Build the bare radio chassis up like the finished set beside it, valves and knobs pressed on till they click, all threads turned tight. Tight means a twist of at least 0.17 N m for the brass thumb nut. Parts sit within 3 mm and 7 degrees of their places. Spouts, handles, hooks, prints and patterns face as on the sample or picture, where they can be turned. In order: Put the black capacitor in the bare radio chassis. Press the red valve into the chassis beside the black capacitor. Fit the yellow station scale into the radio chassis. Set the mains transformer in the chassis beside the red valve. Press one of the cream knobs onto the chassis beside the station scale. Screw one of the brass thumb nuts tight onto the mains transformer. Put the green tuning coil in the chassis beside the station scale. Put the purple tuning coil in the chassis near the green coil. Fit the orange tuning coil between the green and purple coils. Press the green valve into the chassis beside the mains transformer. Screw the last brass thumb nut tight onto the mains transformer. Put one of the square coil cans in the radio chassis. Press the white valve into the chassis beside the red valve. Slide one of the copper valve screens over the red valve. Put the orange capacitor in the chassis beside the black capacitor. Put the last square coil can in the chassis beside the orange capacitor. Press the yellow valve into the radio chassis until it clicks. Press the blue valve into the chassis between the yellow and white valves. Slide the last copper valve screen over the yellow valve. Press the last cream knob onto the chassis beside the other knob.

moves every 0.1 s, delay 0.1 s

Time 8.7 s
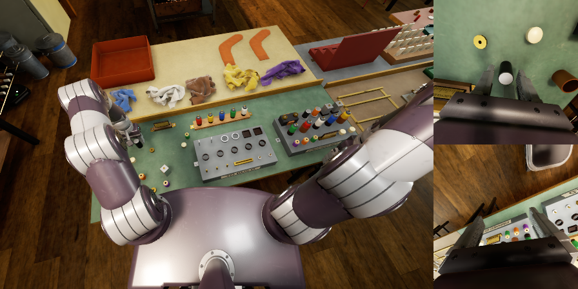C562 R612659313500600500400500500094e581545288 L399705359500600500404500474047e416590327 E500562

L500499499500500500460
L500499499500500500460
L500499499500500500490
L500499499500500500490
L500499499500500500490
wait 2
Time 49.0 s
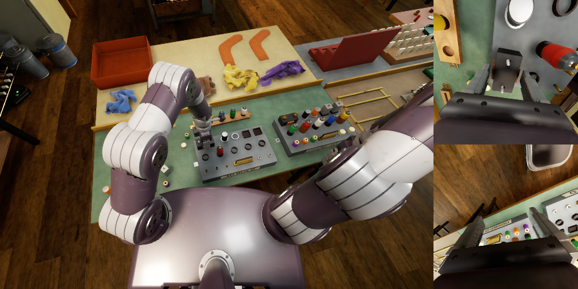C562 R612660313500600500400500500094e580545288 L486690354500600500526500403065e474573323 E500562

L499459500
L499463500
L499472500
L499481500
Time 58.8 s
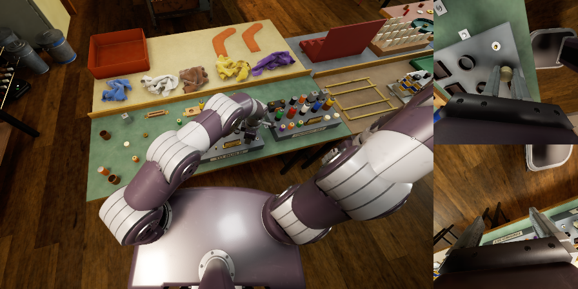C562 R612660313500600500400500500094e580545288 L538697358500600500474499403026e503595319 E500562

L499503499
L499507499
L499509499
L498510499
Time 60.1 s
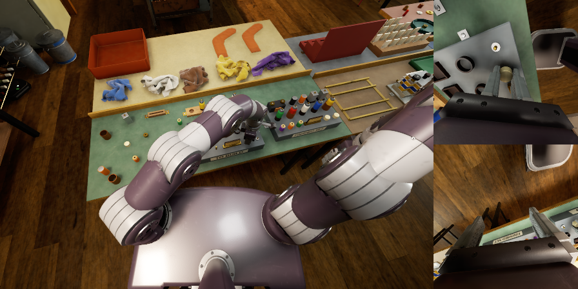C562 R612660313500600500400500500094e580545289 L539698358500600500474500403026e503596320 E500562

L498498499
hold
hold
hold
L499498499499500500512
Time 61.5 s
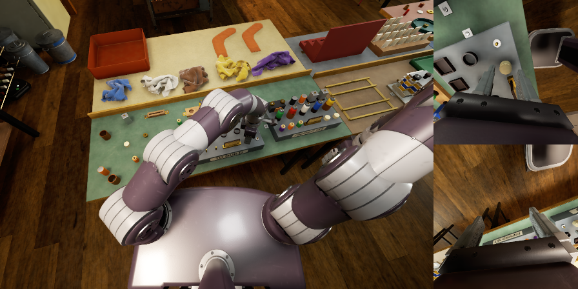C562 R612660313500600500400500500094e580545288 L536689358500600499474499403045e500586318 E500562

L467485504500496500500
L457487505500495501500
L450486506500495501500
L446486505500494500500
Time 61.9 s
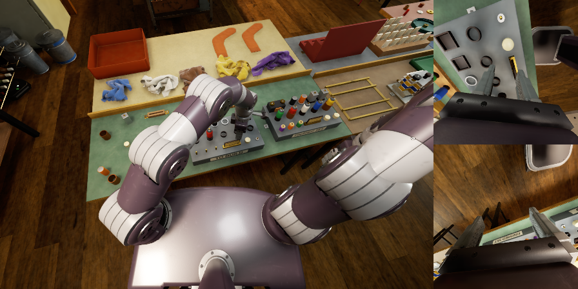C562 R612660313500600500400500500094e580545288 L521682360500600500481500402045e490576320 E500562

L446487505500494500500
L449488505500495501500
L451491505500495501500
L450495505499494501500
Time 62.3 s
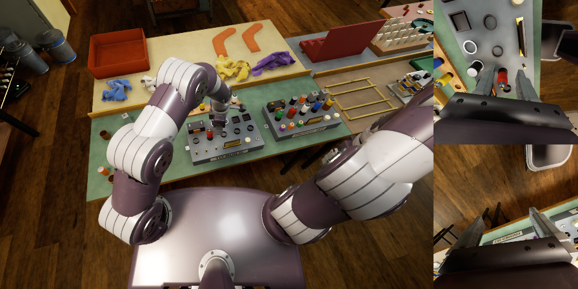C562 R612660313500600500400500500094e580545288 L499677363500600500489500401045e477568321 E500562

L448501506499494501500
L448508506500494501500
L447514505500494501500
L447517505501495501500
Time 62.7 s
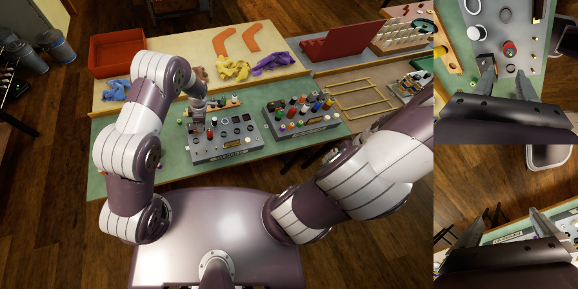C562 R612660313500600500400500500094e580545288 L477679365500600499498499400045e464568324 E500562

L447518505501495500500
L447518506500494500500
L447519506500494501500
L448519506501494501500
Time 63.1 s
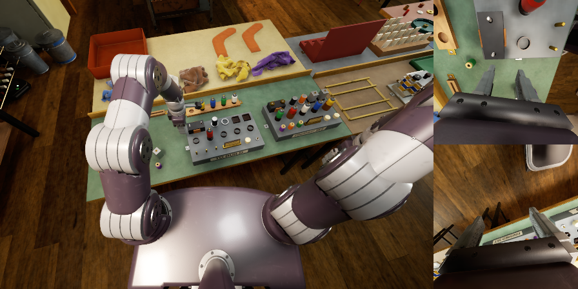C562 R612660313500600500400500500094e580545288 L454686368501600499507499400045e451575329 E500562

L448519505501494501500
L447519505501495501500
L447519506500495501500
L447519506500494501500
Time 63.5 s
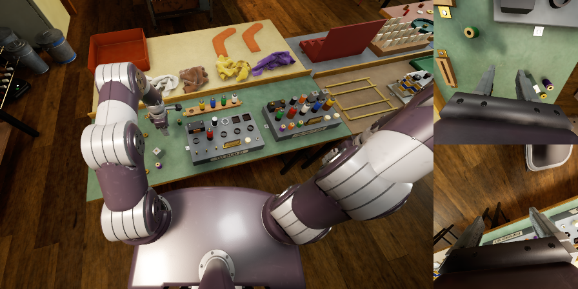C562 R612660313500600500400500500094e580545288 L432695371500600499515499401045e437583331 E500562

L448519505501494501500
L453517505501495501500
L459515504501496501500
L469511503501497501500
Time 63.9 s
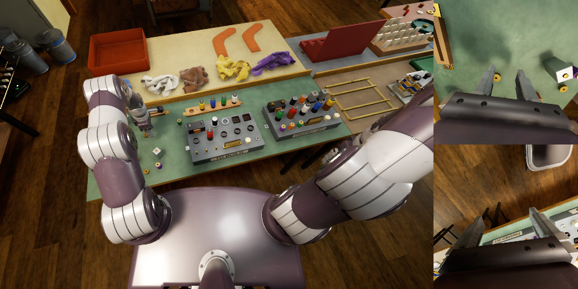C562 R612660313500600500400500500094e581545288 L411703373500600499523499403045e425594332 E500562

L480508501500498501500
L490504501
hold
hold
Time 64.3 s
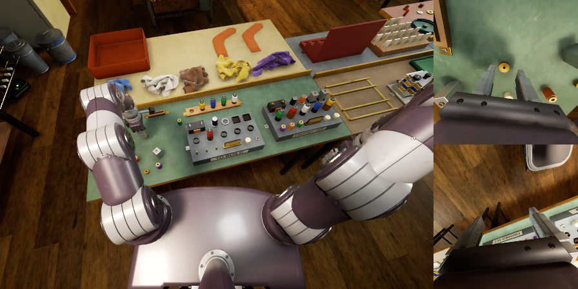C562 R612660313500600500400500500094e581545288 L404706374500600499526499403045e422598331 E500562

hold
hold
hold
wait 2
L501508501501499499500
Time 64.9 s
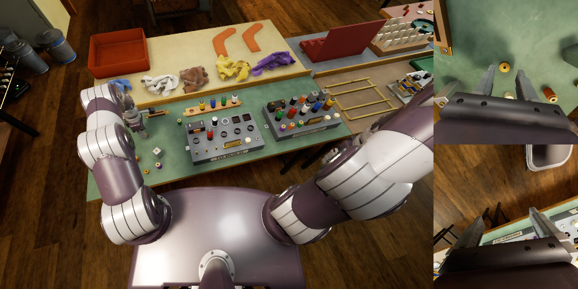C562 R612660313500600500400500500094e581545288 L404706374499600499525500403045e422598332 E500562

L501517501
L500519500
L500515500
L500508499
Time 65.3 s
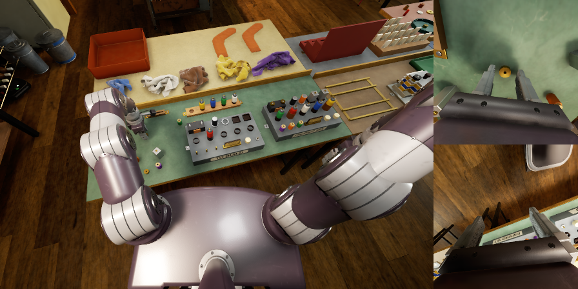C562 R612660313500600500400500500094e581545288 L404712375500600500526500404045e421605332 E500562

hold
L500499499
L500499499500500500460
L500499499500500500460
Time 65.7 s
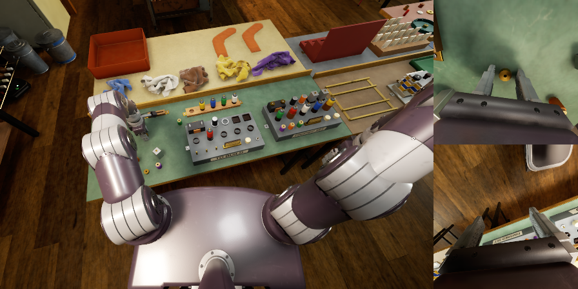C562 R612660313500600500400500500094e581545288 L404714375500600500526500404045e421605332 E500562

L500499499500500500460
L500500499500500500490
L500499500500500500490
L500499499500500500490
hold
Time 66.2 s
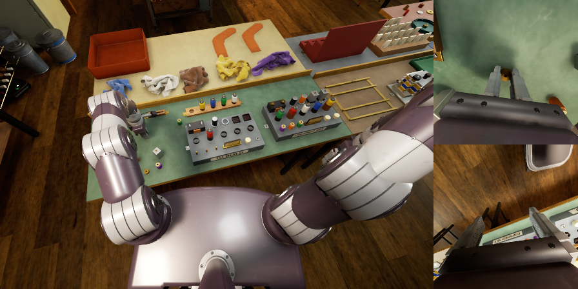C562 R612660313500600500400500500094e581545288 L404714375500600500526500404024e421606332 E500562

hold
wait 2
L502489500
L506479500500498500500
L517475501500495500500
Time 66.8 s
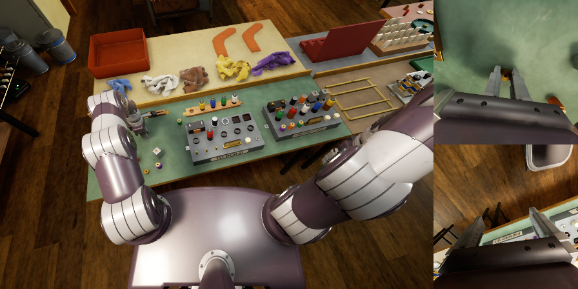C562 R612660313500600500400500500094e581545288 L405711375500600500527500404024e422601332 E500562

L528476501500492500500
L539477501500489500500
L546477502500487500500
L550478502500486499500
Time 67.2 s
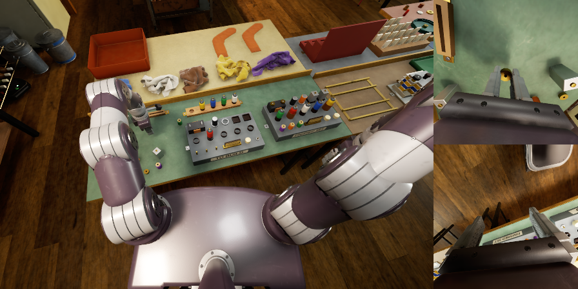C562 R612660313500600500400500500094e581545288 L418701376499600501540501408024e432590333 E500562

L551477502500485499500
L550478502500485499500
L551479502500485499500
L552481502499485499500
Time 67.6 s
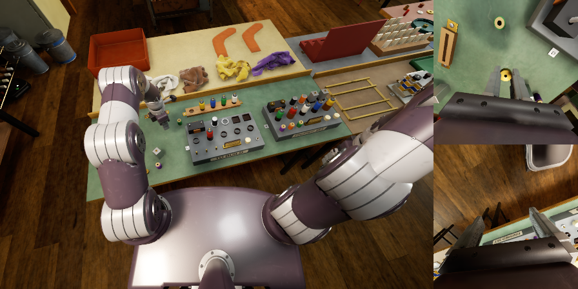C562 R612660313500600500400500500094e580545288 L440692377500600501559501419024e446581332 E500562

L552483502499484499500
L552485503500484500500
L552488502500485500500
L549490502500486499500
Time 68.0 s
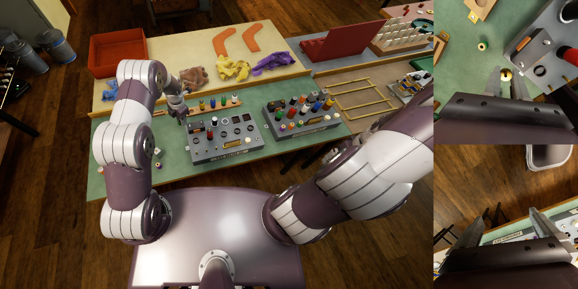C562 R612660313500600500400500500094e580545288 L463685378499600500577501436024e460577331 E500562

L542492502500487499500
L531495501500491499500
L520497500500494499500
L509498500
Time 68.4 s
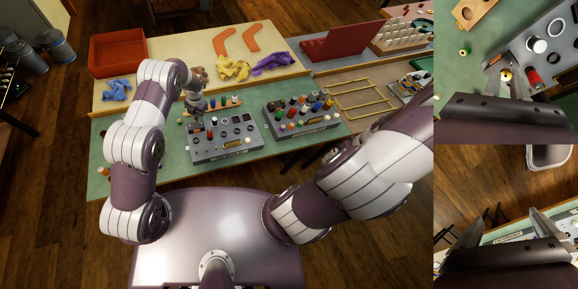C562 R612660313500600500400500500094e580545288 L479682379500600500586500449024e468578330 E500562

hold
hold
L499499499
hold
L499503499
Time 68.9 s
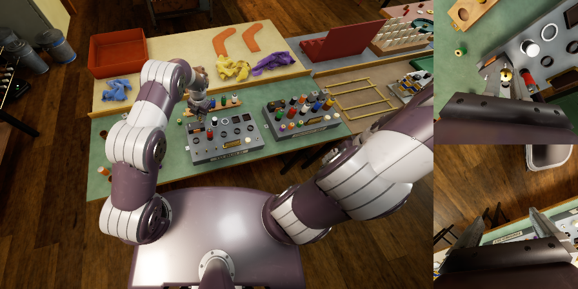C562 R612660313500600500400500500094e580545288 L481682379500600500587500451024e468578330 E500562

L499511500
L499515500
L499512499
L499509499
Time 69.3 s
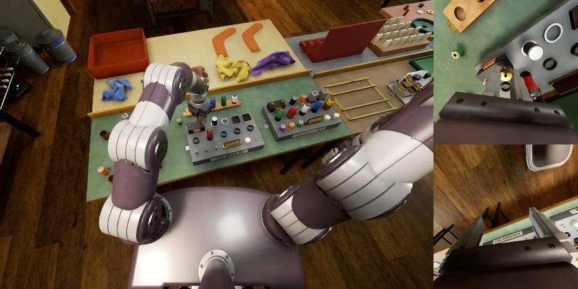C562 R612660313500600500400500500094e580545288 L481687379500600500587500451024e469582331 E500562

L499510499
L499508498
L499503498
hold
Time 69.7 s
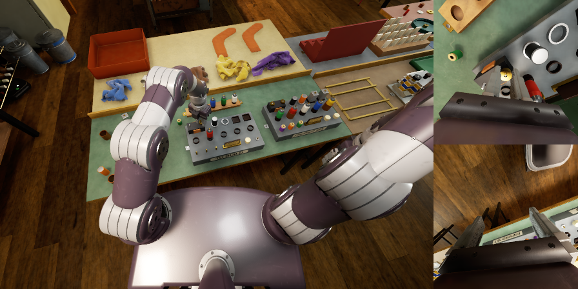C562 R612660313500600500400500500094e580545288 L481690380500600500587500451023e469584332 E500562

hold
L499501498500523500500
L499501498500545500500
L499501498500553500500
L499501498500555500500
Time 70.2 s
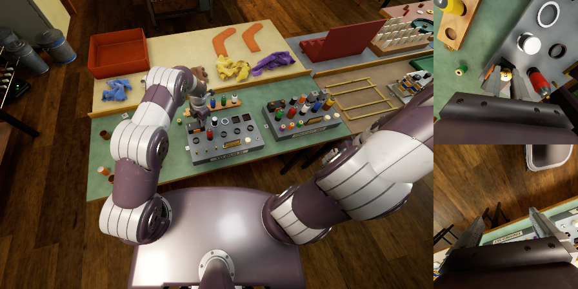C562 R612660313500600500400500500094e580545288 L481690380500600500550500413023e469584332 E500562

L499501498500555500500
L499501498500555500500
L499501498500555500500
L499501498500555500500
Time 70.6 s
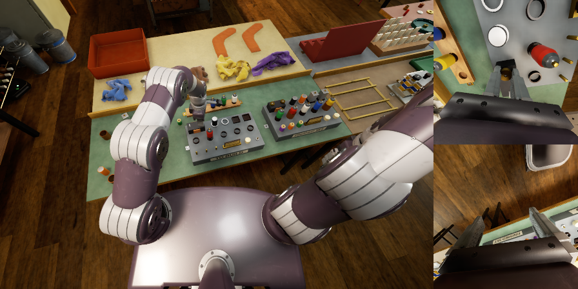C562 R612660313500600500400500500094e580545288 L481690380500600500469500405023e469584332 E500562

L499501498500555500500
L500501498500554500500
L500501499500554500500
L500501499500555500500
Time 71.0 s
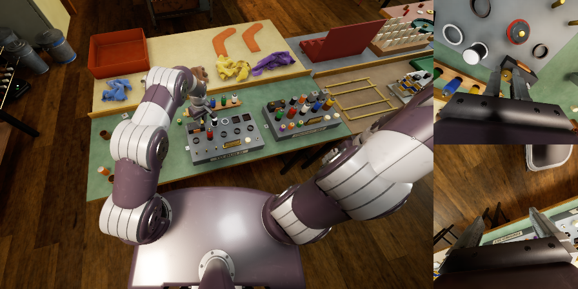C562 R612660313500600500400500500094e580545288 L481690380500600500409500458023e469584332 E500562

L500501499500555500500
L500501499500555500500
L500501499500555500500
L500501499500555500500
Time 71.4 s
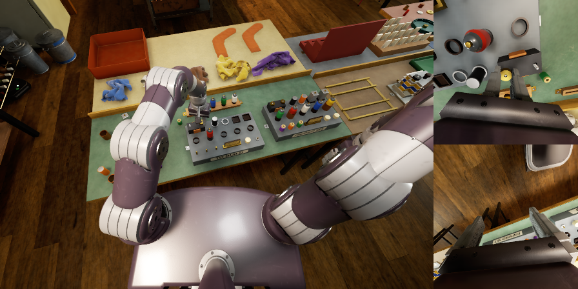C562 R612660313500600500400500500094e580545288 L481690380500600500408500538023e469585333 E500562

L500501499500555500500
L500501498500555500500
L500501498500554500500
L500501498500555500500
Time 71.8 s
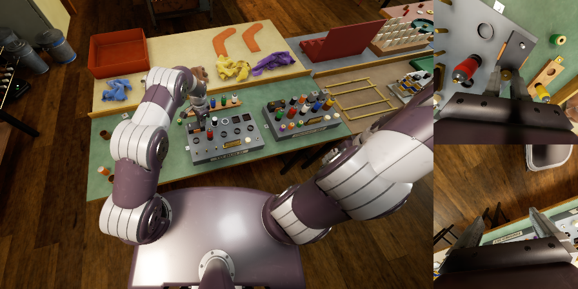C562 R612660313500600500400500500094e580545288 L481690380500600500465500594023e469585332 E500562

L500501498500555500500
L500501498500554500500
L500501498500555500500
L500501498500555500500
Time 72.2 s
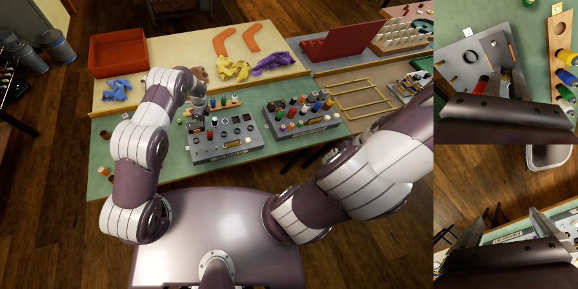C562 R612660313500600500400500500094e580545288 L481690380500600500545500589023e469585332 E500562

L500501498500555500500
L500501498500555500500
L500501498500555500500
L500501498500551500500
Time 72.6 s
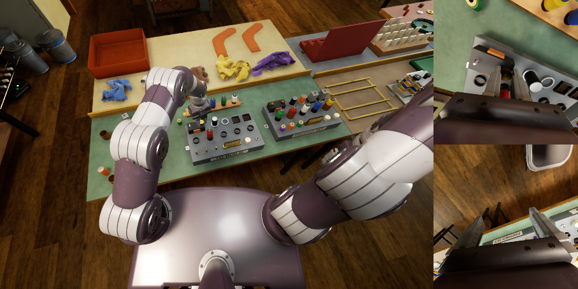C562 R612660313500600500400500500094e580545288 L481691380500600500596500527023e469585332 E500562

L500501498500532500500
hold
hold
hold
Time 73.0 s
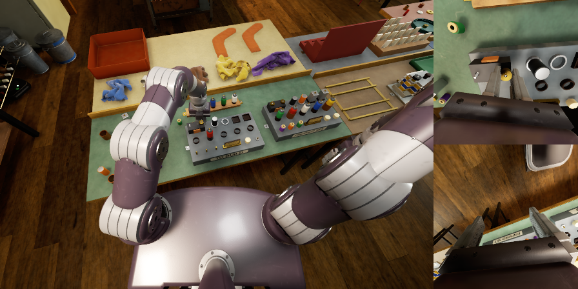C562 R612660313500600500400500500094e580545288 L481691380500600501600500500023e469585332 E500562

L500501498499501500511
hold
L499500498500500500500
L499499499
L499499499500487500500
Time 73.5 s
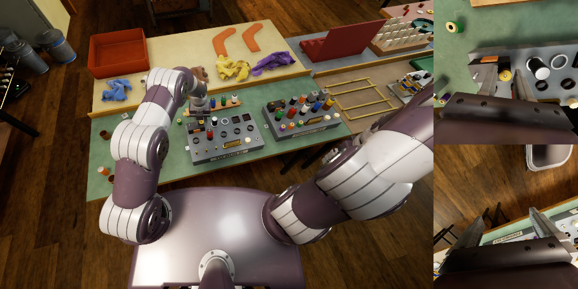C562 R612660313500600500400500500094e580545288 L481691379500600500600500499034e469585332 E500562

L499499499500466500500
L499499499500451500500
L499499499500446500500
L499499499500445500500
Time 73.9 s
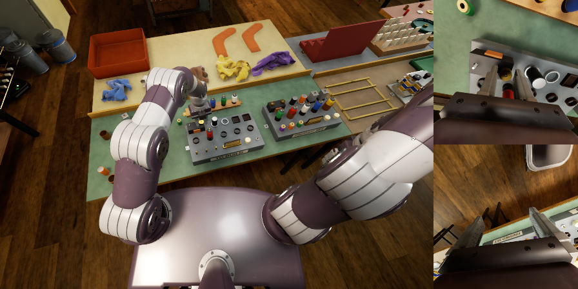C562 R612660313500600500400500500094e580545288 L481691379500600500586500551034e469585332 E500562

L499499499500445500500
L499498499500445500500
L499498499500445500500
L499499499500446500500
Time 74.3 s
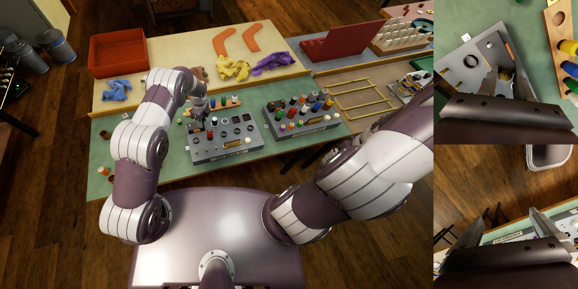C562 R612660313500600500400500500094e580545288 L481691379500600499519501598034e469585332 E500562

L499500499500446500500
L499499499500445501500
L499499499500445500500
L500499499501445500500
